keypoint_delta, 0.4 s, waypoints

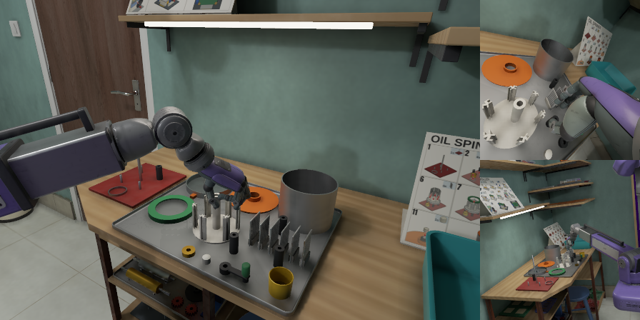R -22 356 577, -4 99 14, 99 2 15, 31, tips 15 25 122, 24 71 123, 7 70 123, -9 31 79, -18 32 70. Base. Camera 484, 1 39 92, 100 -3 0

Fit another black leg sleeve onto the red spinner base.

R518537473510500504502499494t499500500i500500500m500500500r500500499l500500501 B500500500
